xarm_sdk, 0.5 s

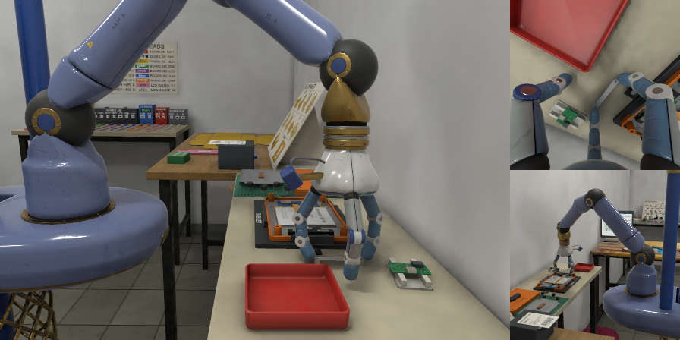R 526 -198 822, 1 -10 -100, 0 100 -10, 77, tips 0 -46 147, 41 23 147, -41 22 147. Base. Camera 398 -673 1047, 1 98 -22, 100 -1 1
arm.set_servo_cartesian([526.2, -197.9, 821.6, -174.5, 0.5, 179.8])
arm.set_gripper_position(461)
arm.move_thumb(0.0, -46.4, 146.5)
arm.move_index(40.8, 22.8, 147.0)
arm.move_middle(-41.1, 22.0, 146.6)
base.move(0.0, 0.0, 0.0)

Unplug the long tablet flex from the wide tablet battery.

arm.set_servo_cartesian([526.3, -197.7, 828.9, -175.5, 0.5, 179.8])
arm.set_gripper_position(472)
arm.move_thumb(0.0, -47.2, 146.5)
arm.move_index(41.0, 23.7, 146.1)
arm.move_middle(-41.4, 24.7, 146.6)
